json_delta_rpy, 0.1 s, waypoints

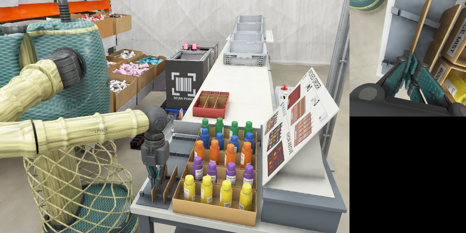R 452 -513 52, 0 1 -100, 96 -27 0, 2. Base. Camera 522 -1269 631, -1 91 -41, 100 0 -2

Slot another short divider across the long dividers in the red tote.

{"arm": {"position": {"x": 0.5, "y": -0.5, "z": 0.4}, "rotation": {"roll": -0.6, "pitch": 0.0, "yaw": -0.4}}}
